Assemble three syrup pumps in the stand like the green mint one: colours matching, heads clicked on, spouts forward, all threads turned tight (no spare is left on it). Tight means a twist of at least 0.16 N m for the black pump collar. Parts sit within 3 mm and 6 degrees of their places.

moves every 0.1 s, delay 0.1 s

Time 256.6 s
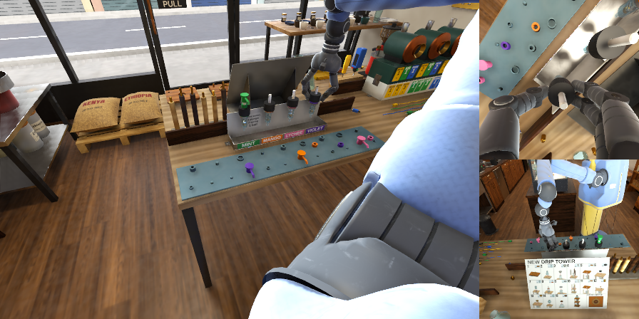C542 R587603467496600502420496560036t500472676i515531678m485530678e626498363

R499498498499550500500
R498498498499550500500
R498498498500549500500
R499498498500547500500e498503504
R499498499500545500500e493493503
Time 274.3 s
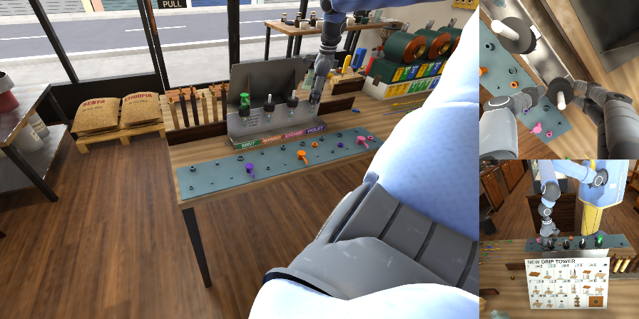C542 R586603467500600504534496594050t500463677i515536678m485535678e624494362

R500479498e490485499
R500484498
R500491499
hold
hold
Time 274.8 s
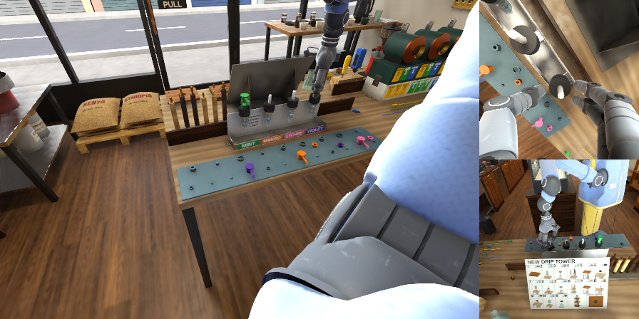C542 R586597467500600504534496594050t500463677i515536678m485535678e621487360

hold
hold
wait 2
Rt500492503i500508503m500508502
Rt500474506i500525505m500526505
Rt500457502i500540502m500537502
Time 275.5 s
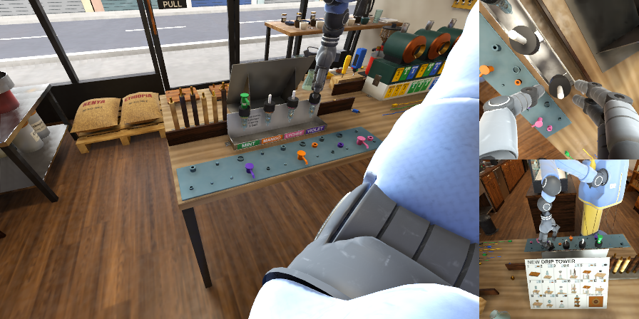C542 R586597467500600504534496594060t500458679i515541680m485540680e621487360

Rt500460498i500539498m500544497
Rt500471494i500530495m500531495
Rt500484495
hold
Rt500498499
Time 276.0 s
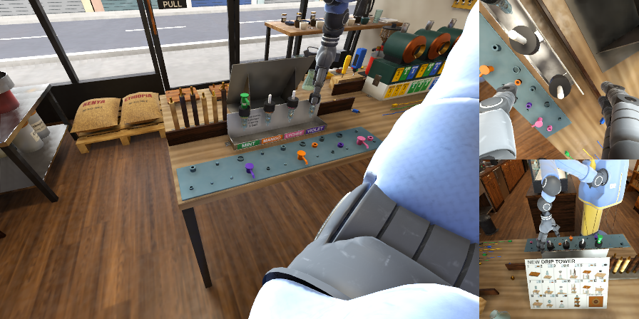C542 R586597467500600504534496594152t500409677i515589678m485590678e621487360

Rt500505500i500496500m500496500
R501495497t500514501i500488500m500488500
R503491494t500513500i500488500m500488500
R506491489t500510500i500489500m500489500
R509495484t500506500i500489500m500489500
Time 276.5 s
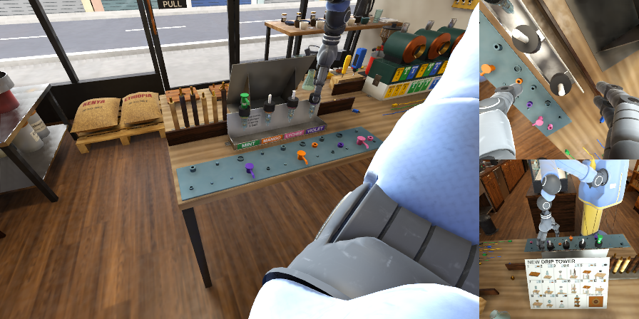C542 R587595466500600504534496594133t500421677i515577678m485578678e621486359

R512499479500499500500t500505500i500489500m500489500
R515503475t500506500i500489500m500489500
R517507472499499500500t500507500i500489500m500489500
R518510470499499500500t500508500i500489500m500489500e517503483
R519513469499498500500t500508500i500489500m500489500
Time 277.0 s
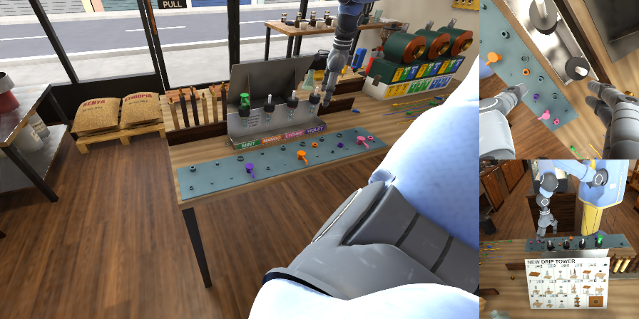C542 R594597455500600504533497594106t500431677i515560678m485560678e630487350

R519515469499498500500t500508500i500489500m500489500
R518518470t500509500i500488495m500488496
R517520472498499499500t500509499i500488489m500488490
R516523474498498499500t500509499i500487483m500487483
R515525475t500509499i500489487m500489486
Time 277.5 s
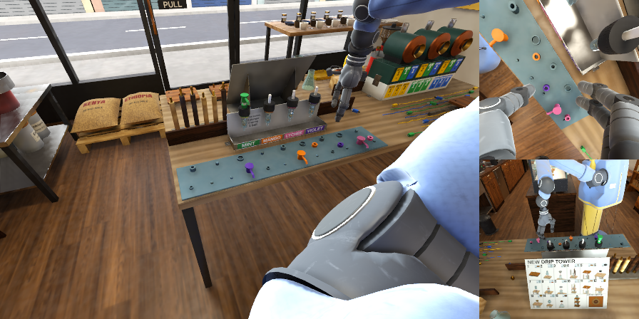C542 R603607440500600502530498595073t500445677i515540670m485541671e640487339

R513527477499499500500t500512491i500490493m500490492
R512527480499499500500t500512487i500491498m500490498e507507496
R509527485t500512485i500494500m500495500
R506525488500499500500t500511490i500496500m500496500
R504522492t500508495
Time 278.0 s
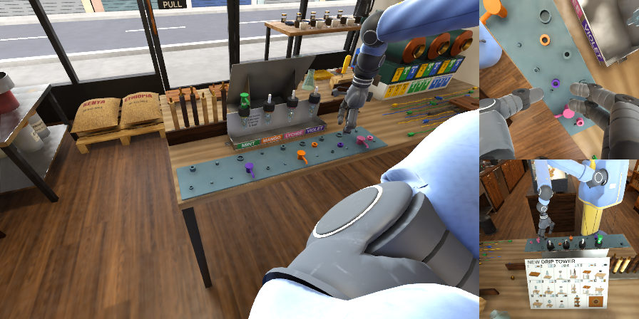C542 R609622430500600500528500596040t500464661i515526660m485527660e644490335

R503520494t500506499
R501516496t500505500
R500513498500500500500t500499500i500499499m500498499
R500508499t500503500i500499500m500499500
R500505499t500502500i500499500
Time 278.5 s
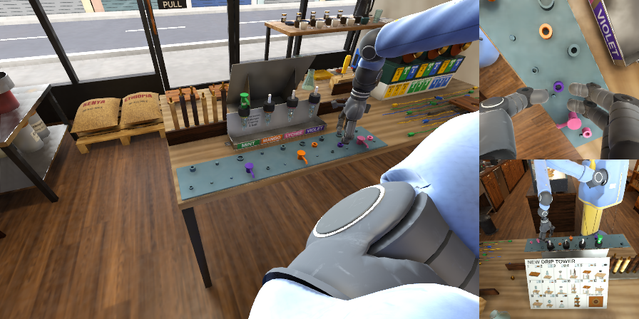C542 R610632428500600500527500596031t500471658i515524660m485524660e646494336

Ri500501500
Ri500501500
hold
hold
hold
R500499499
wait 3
R500504497
R500511495
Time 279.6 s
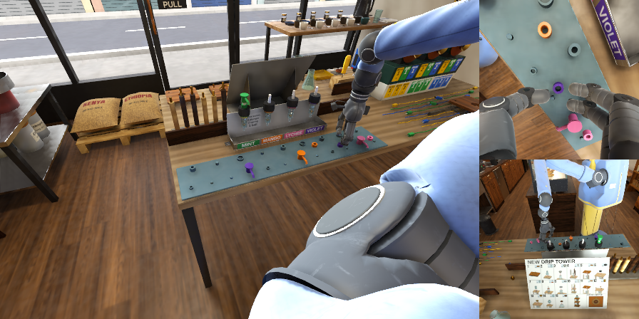C542 R610633428500600500527500596028t500474659i515525660m485524660e646495336

R500515496
R500515498
R500514498
R500510498
R500505499
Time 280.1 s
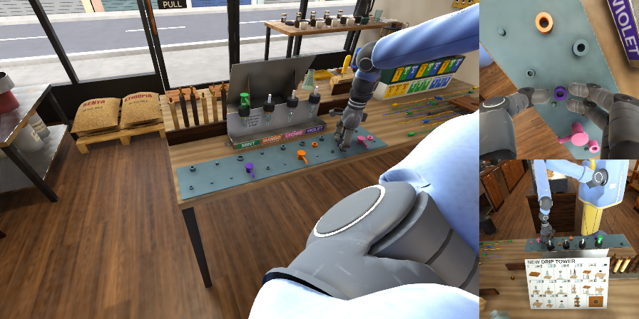C542 R610641427500600500527500596028t500474659i515525660m485524660e647499338

hold
Rm500501500
hold
Rt500501500
Rm500501501
Rt500504500i500496500m500497500
R500499499t500505500i500495500m500496500
Rm500496500
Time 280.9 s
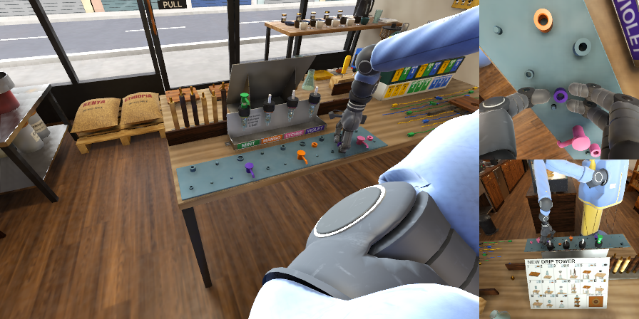C542 R610642427500600500527500596027t500475658i515524660m485524660e647499339

Rt500503500i500495500m500496500
Rt500503500i500495500m500496500
Ri500495500m500496500
Rt500503500i500495500m500496500
Rt500504500i500495500m500496500
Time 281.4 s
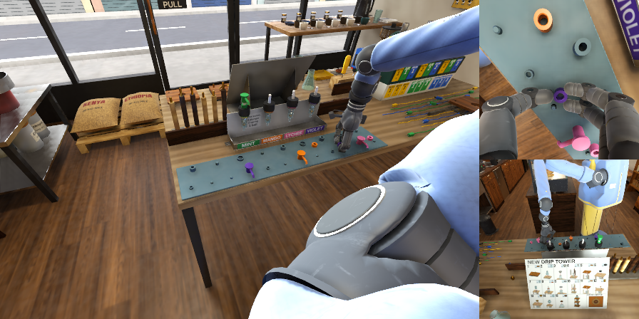C542 R610642427500600500527500596015t500480658i515516660m485518660e647499339

Rt500499500i500500501m500496500
Rt500500499i500500499m500501500
Rt500502499i500498499m500499499
Rt500505498i500497498m500498498
hold
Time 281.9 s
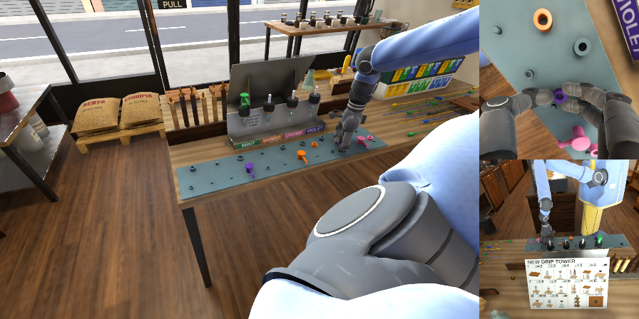C542 R610642427500600500527500596012t500480658i515514660m485515659e647499339

Ri500496499m500497499
Rt500504499
Rm500496499
hold
hold
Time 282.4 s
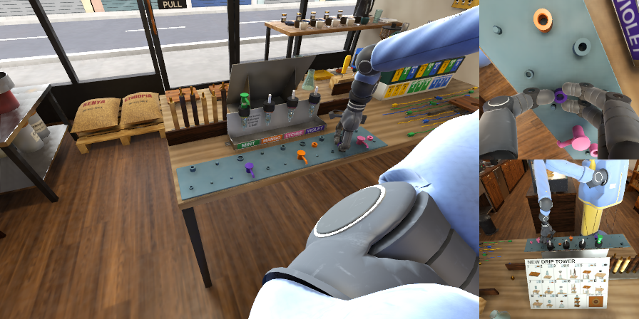C542 R610642427500600500527500596011t500482658i515514660m485515660e647499339

R500498499
R500491499
R499482499500499500500
R498470500500491500500
R497460502501481500500
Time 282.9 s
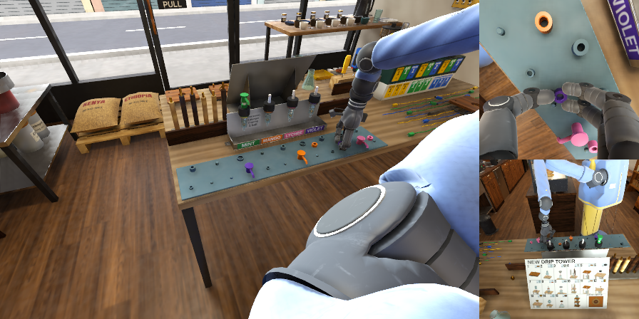C542 R610639427500600500527500596010t500482658i515514660m485515660e647498338

R496453506501471500500e487473496
R494450510501463500500
R491453514501458500500
R490457516501457500500
R489461517501458500500
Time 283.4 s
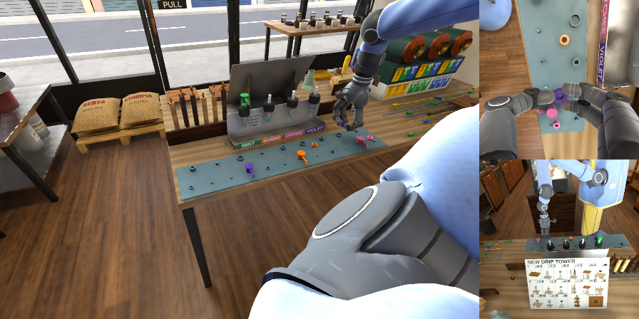C542 R608617432499600502473498596010t500482658i515514660m485515660e640483334

R488463518501458501500e474476508
R488465519501457501500e471476511
R487466521501457501500e469478513
R485466524501457501500e467480516
R484468526501458501500e463481519
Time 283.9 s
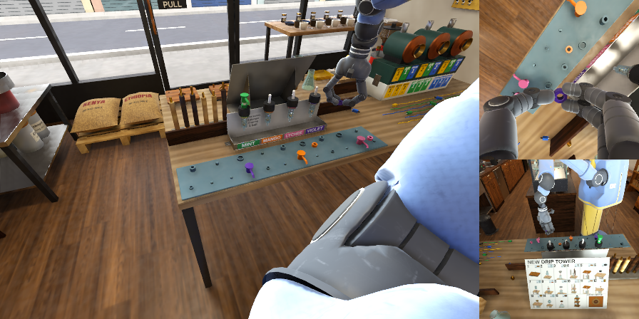C542 R601598442497600501414497550010t500482658i515514660m485515660e626469338

R482468529501458502500e458482523
R480469532501459502500e453484526
R479472533501465501500e454490528
R481478531501473501500
R484487526501485501500
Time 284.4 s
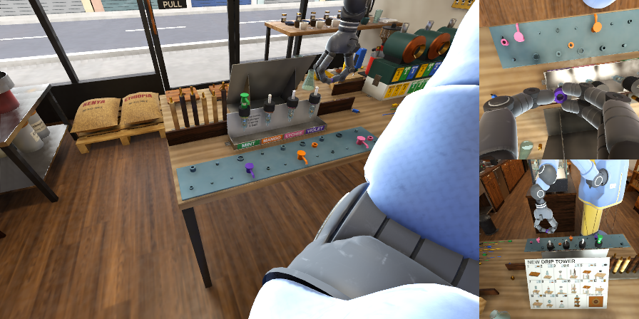C542 R592583459495600498402494481010t500482658i515514660m485515660e603459348

R488497519501495500500
R493505510t500503499i500495497m500496498
R497507503
R500504499
R500500498
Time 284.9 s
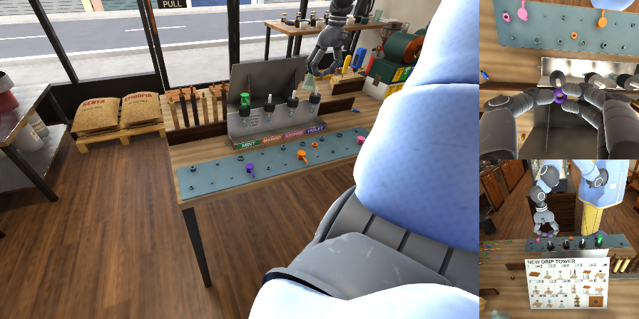C542 R587582468495600498406494467010t500482658i515514660m485515660e595460356

hold
hold
hold
hold
hold
R500504499
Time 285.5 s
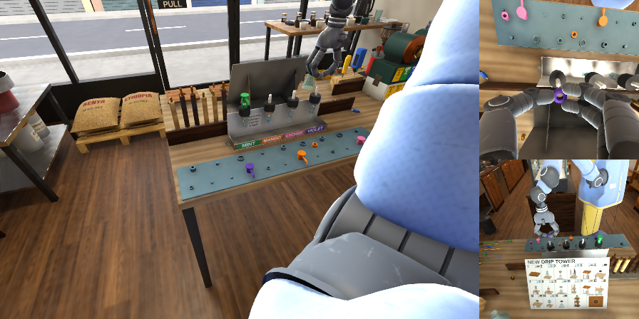C542 R587583468495600498406494467010t500482658i515514660m485515660e595460356

R500511499
R500517499
R500518499
R500515498
R500510498
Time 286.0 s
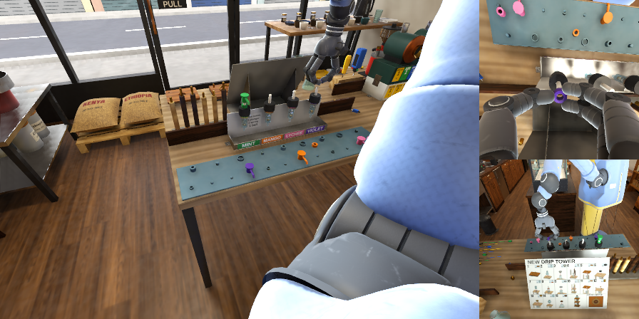C542 R586591468494600498406494467010t500482658i515514660m485515660e597464358

R500506498500500500500
R500505498
R500504499
R500504499
R500506498
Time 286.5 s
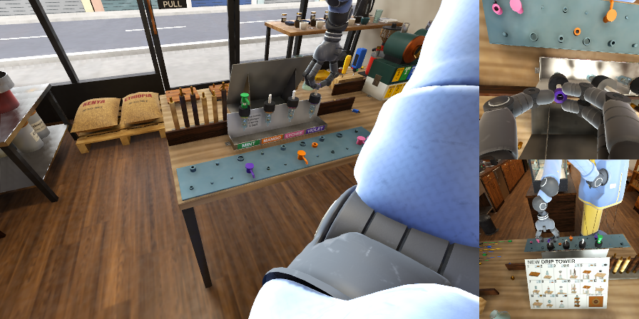C542 R587594468495600498406494467010t500482658i515514660m485515660e598466359

R500508498
R500509498
R500510498
R500510498
R500508498
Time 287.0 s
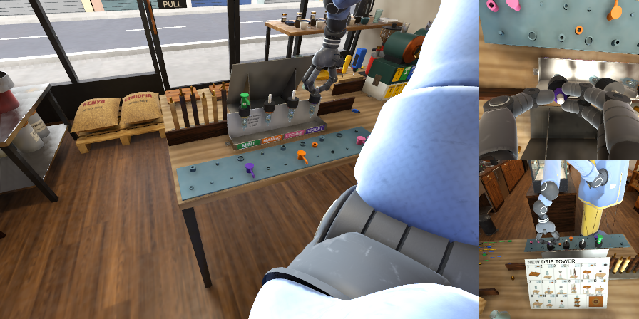C542 R587600468495600498406494467010t500482658i515514660m485515660e600468361

R500504498
hold
hold
Rt500502499i500497498m500497498
Rt500501500i500499500m500499500
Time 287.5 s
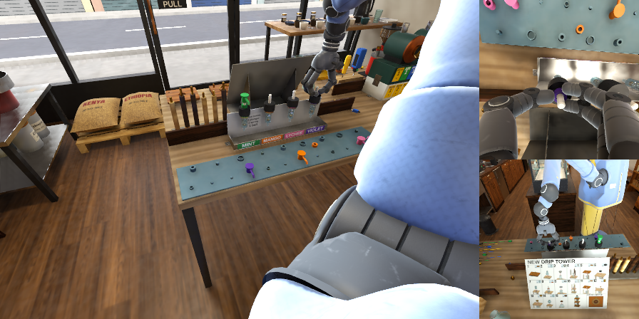C542 R587602468495600498406494467010t500482658i515514660m485515660e601470361

Rt500499500i500501500m500501500
Rt500498500i500502500m500502500
Rt500496500i500503500m500504500
Rt500496500i500505500m500505500
Rt500492500i500509500m500507500
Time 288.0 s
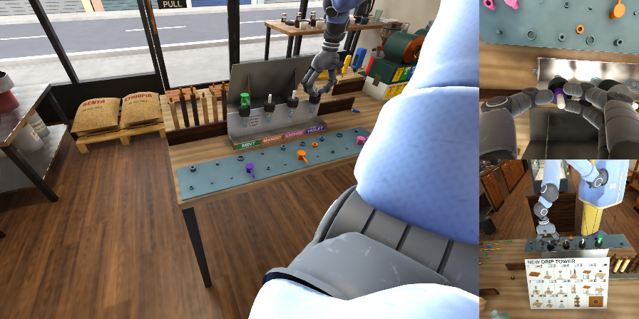C542 R587602468495600498406494467016t500478658i515516660m485518660e601470361

hold
Rt500497501
Rt500501501
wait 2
R500497499t500501500
hold
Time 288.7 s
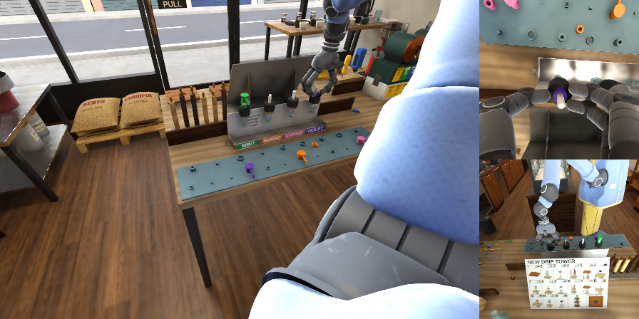C542 R587602468495600498406494467028t500474659i515525660m485524660e601470361

R500495498
R500489498
R500482498
R499475498
R501471498e490491498
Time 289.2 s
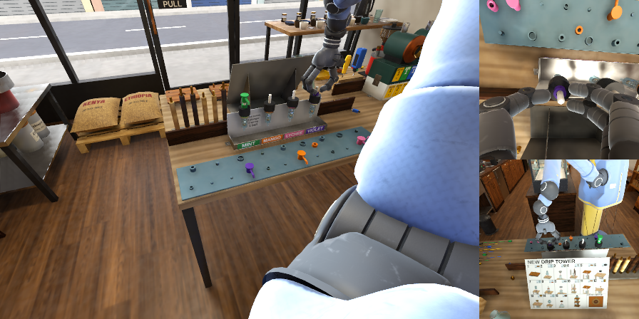C542 R587598468495600498406494467027t500474659i515525660m485524660e600468360

R508475495500502500500e495493496
R516484490500506500500e505498495
R528494485500516500500
R538500482500527500500
R541506479500535500500
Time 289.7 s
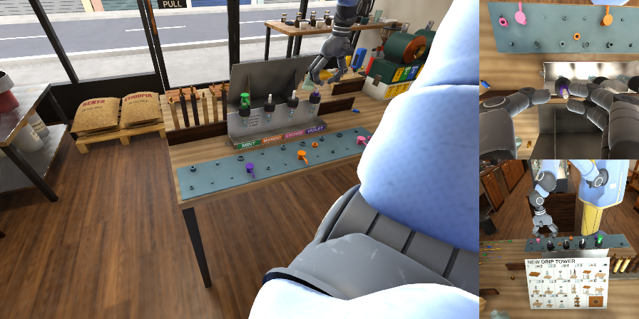C542 R593589465495600499403494478027t500474659i515525660m485524660e603463354

R541510478499540499500
R538511480499542498500e534521489
R535512482499542498500e530521491
R533513482499542498500e529522492
R533514482499542499500e529524493
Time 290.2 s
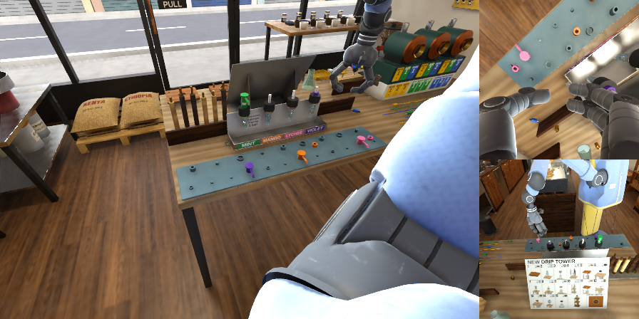C542 R613594455496600502411495546027t500474659i515525660m485524660e623472344

R533515483499542499500e526525494
R531517484498542499500e524526496
R530519485498542499500e522526497
R530522485499542499500e522527497
R531527484499542499500e522529497
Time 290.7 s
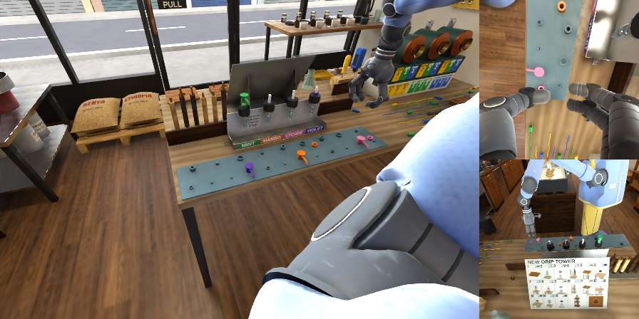C542 R630604447499600502469498595027t500474659i515525660m485524660e638483338

R530531484499541500500
R526536486499538500500
R521538489499533500500
R514536492499520500500
R507530495
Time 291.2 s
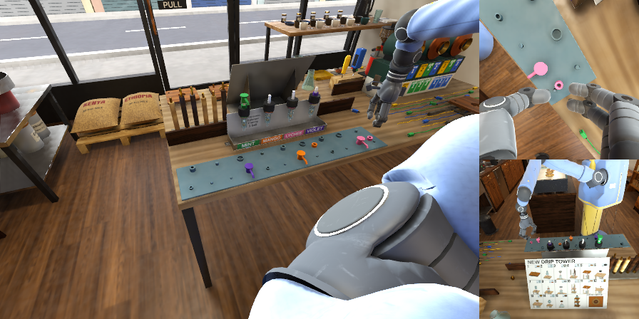C542 R645622440500600501538500593027t500474659i515525660m485524660e649498334

R502521497500501499500
R500513498
R500505499
R500501499
hold
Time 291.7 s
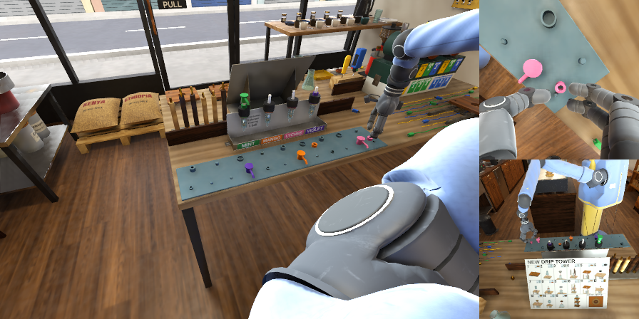C542 R647633439500600500544500590027t500474659i515525660m485524660e650503336

hold
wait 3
R500505499
R500511499
R500515499
R500515499
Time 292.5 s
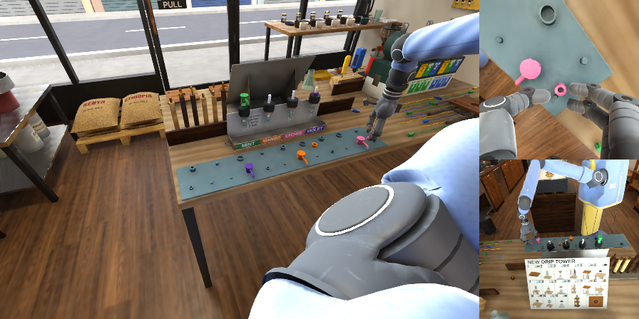C542 R647637439500600500544500590027t500474659i515525660m485524660e651504337

R500513499
R499510499
R499505499
hold
hold
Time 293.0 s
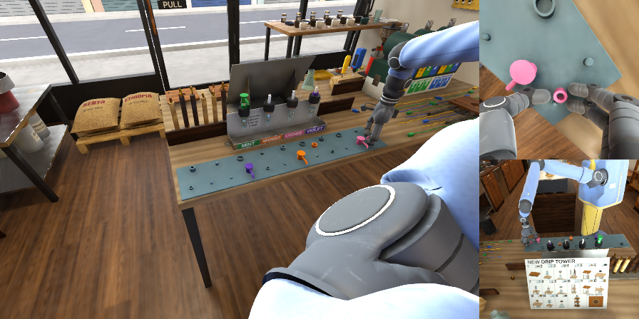C542 R647642439500600500544500590027t500474658i515525660m485524660e651507338

Rt500504500i500495500m500495500
R500499499
Rt500504500i500495500
Rt500503500i500495500m500495500
Rt500503500i500495500m500495500
Rt500503500i500495500m500495500
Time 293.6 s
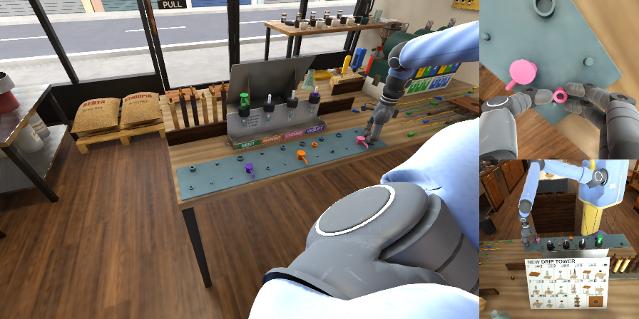C542 R647642439500600500544500590017t500479658i515518660m485518660e651507338

Rt500504500i500495500m500495500
R499497499t500499500i500495500m500500501
R499491499t500500499i500500499m500499499
R499481499500499500500t500502498i500499498m500498498
R496467499500494500500t500504498m500497498
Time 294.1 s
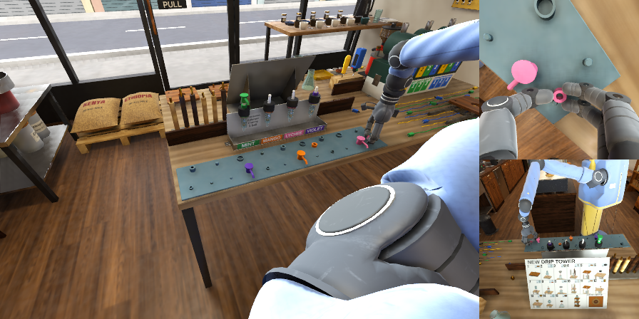C542 R647640439500600500544500590013t500480658i515514660m485515660e651507338

R491457500501487500500t500503499m500498499
R482448503501477500500t500503499i500498499e487473499
R474445504501468500500m500497499
R466446506501461500500t500503499i500497499
R460450508501458500500t500504499m500496499
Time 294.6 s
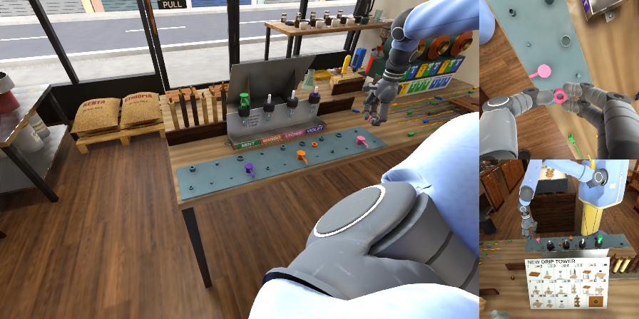C542 R638616441500600502507498600011t500481658i515515659m485515660e646494334

R457456509501456500500m500496498
R455461509501456500500i500496499e471472512
R454465509501456501500m500495498e470473512
R453467509501456501500
R452469510501456502500
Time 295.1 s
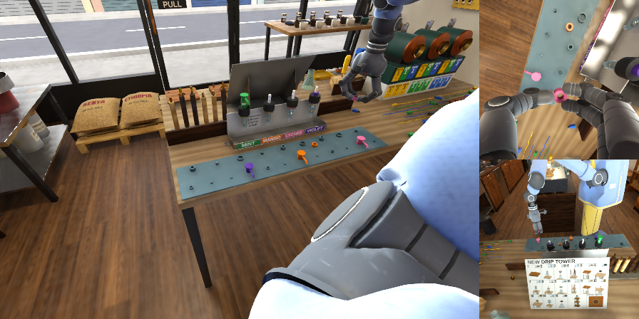C542 R615596446499600503434497575010t500481658i515514660m485514660e633476337

R450471510500455502500
R447474511500456502500e461478518
R444475512501457501500e457478518
R442477512501460501500e457481519
R442480511500463502500e458486520
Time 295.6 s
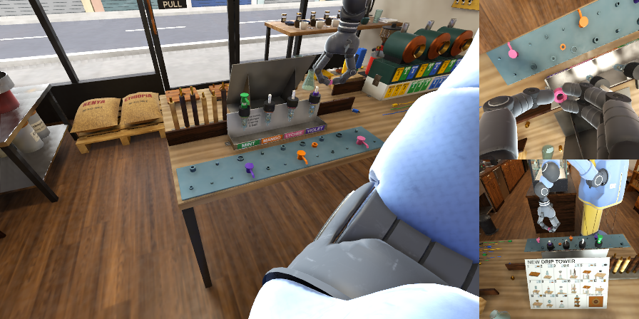C542 R588582453496600500400496505010t500481658i515514660m485514660e613462343

R446486511500472502500e463492520
R452492510500481502500e470498519
R463500507501490501500
R473506505
R486510502
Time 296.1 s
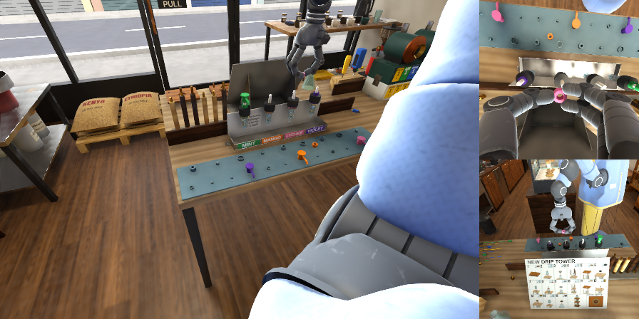C542 R563579458495600498406495467010t500481658i515514660m485514660e595456351

R495509500
R500506498
hold
hold
hold
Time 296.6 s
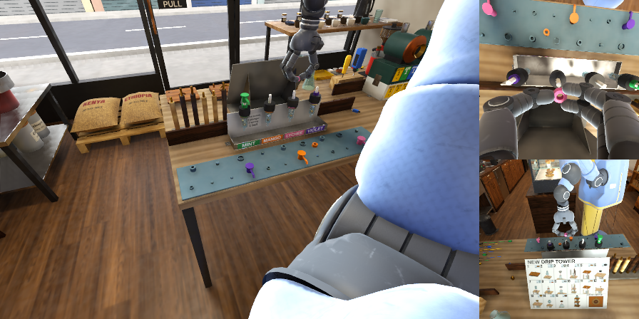C542 R561583459495600498406494467010t500481658i515514660m485514660e595458354

hold
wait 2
R500504499500500501500
R500511499
R500517499
R500518499
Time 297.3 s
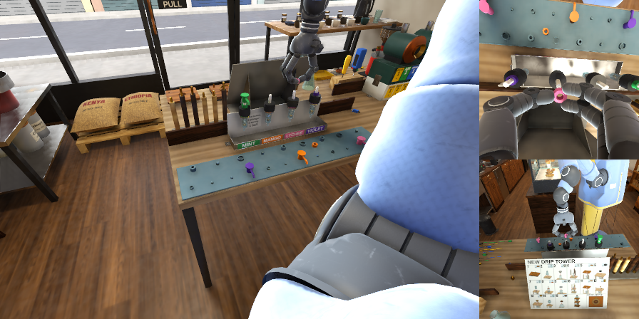C542 R561586459494600498406493467010t500481658i515514660m485514660e596460355

R500515499
R500511498
R500506498
R500504498
R500504498
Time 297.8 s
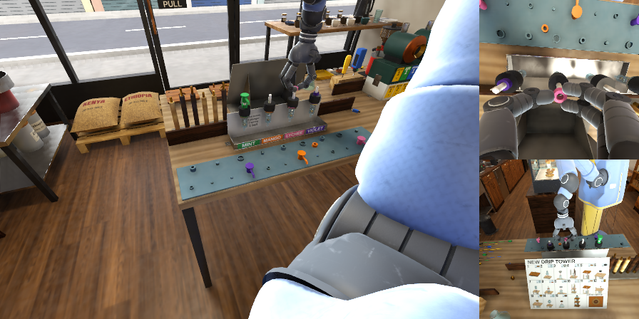C542 R561593459494600498406494467010t500481658i515514660m485514660e598464357

R499504498
R500506498
R500508499
R500510498
R500510498
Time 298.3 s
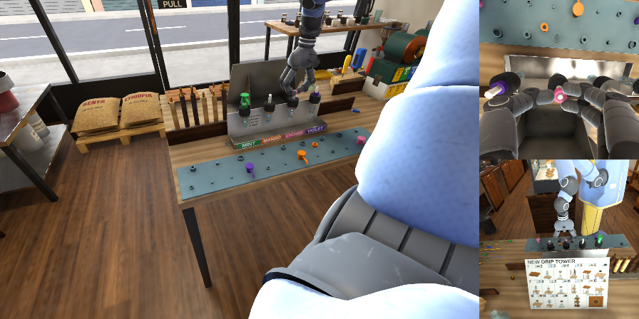C542 R561597459494600498406493467010t500481658i515514660m485514660e599466359

R500509498
R500507498
R500504498i500496498m500495497
hold
hold
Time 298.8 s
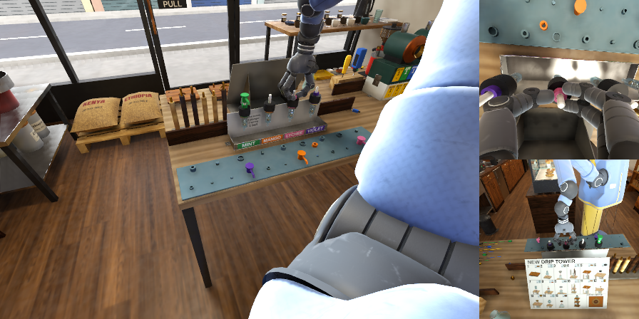C542 R561602459494600498406493467010t500481658i515514660m485514660e600468360

hold
Rt500502499i500497498m500496497
Rt500501500i500499499m500499499
Rt500499500i500501500m500501500
Rt500498500i500502500m500502500
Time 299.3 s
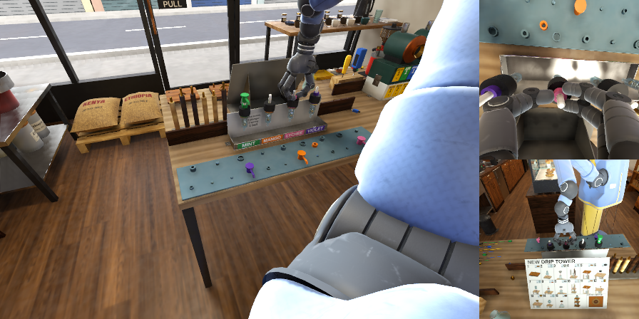C542 R561602459494600498406494467011t500481658i515514660m485515660e600468360

Rt500496500i500504500m500503500
Rt500496500i500505500m500504500
Rt500492500i500509500m500509500
Rt500494500i500507500m500507500
Rt500498500
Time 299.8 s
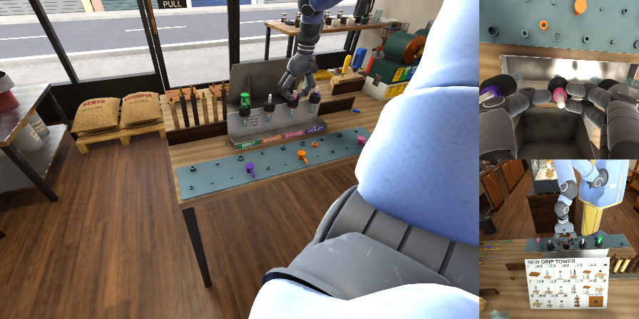C542 R561602459494600498406494467026t500474658i515522660m485522660e600468360

hold
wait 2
R500497499e496502504
R500496499e496501504
R500494499e497501503
R500489498e498500501
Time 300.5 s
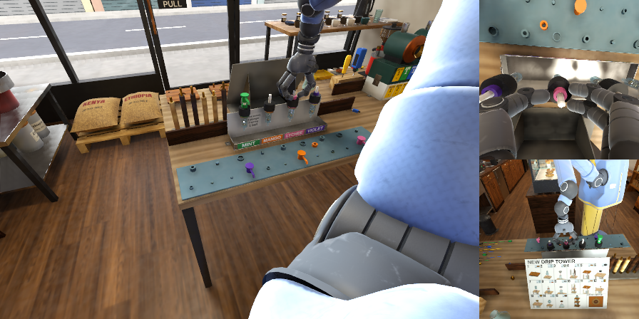C542 R561602459494600498406493467029t500473658i515525660m485525660e599467360

R500483498e497497499
R500474498e495492496
R501471497e494490495
R506480490500497500500e499493493
R512493482500493500500e506495490
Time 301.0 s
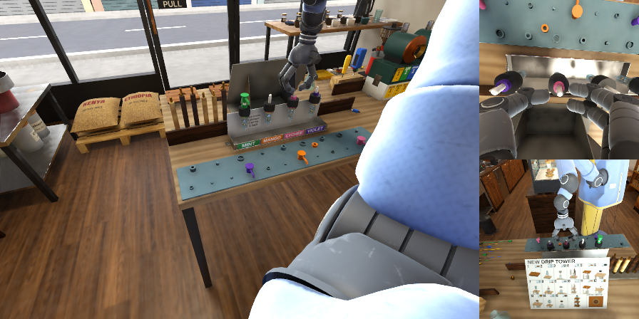C542 R561593459494600499406494467029t500473658i515525660m485525660e598463357

R521507473500485499500
R526516466501475498500
R528526461501466498500
R528533461502460498500
R527539464502458498500e516507496
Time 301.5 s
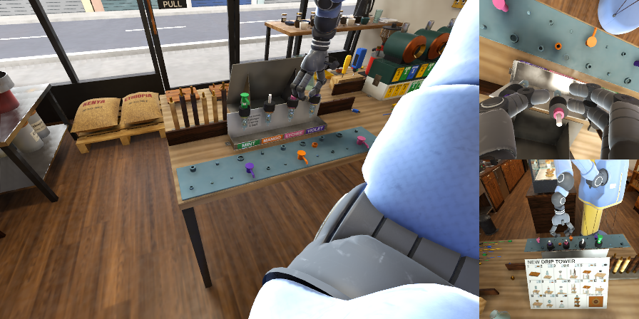C542 R571598445496600498422495437029t500473658i515525660m485525660e603458348

R524544468502458498500e517512501
R518547474502463499500e509514509
R513546481502470499500
R507539488501480499500
R504532493501490499500
